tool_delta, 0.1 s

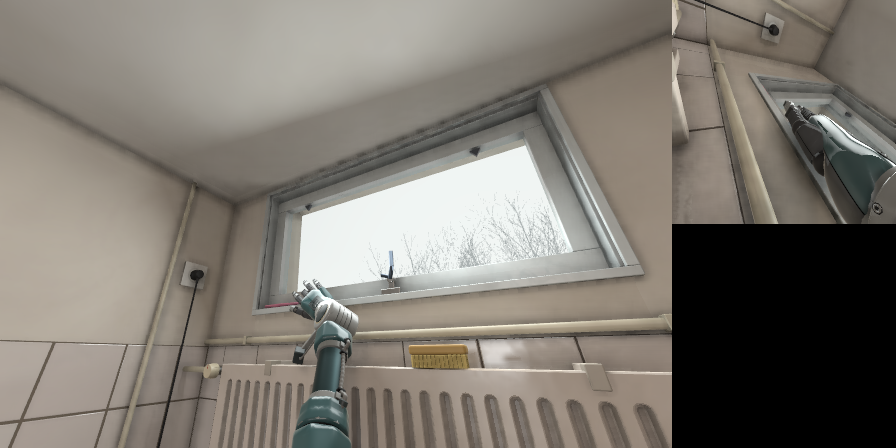R -42 -103 794, 21 11 97, -69 -69 22, 14, tips 56 104 73, 26 144 97, 4 123 122, -17 145 97, -40 121 88. Camera 1746, 0 -44 90, 100 0 0

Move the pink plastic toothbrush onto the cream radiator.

R503499501500500500501t499500500i500500500m500501500r500499500l500501499
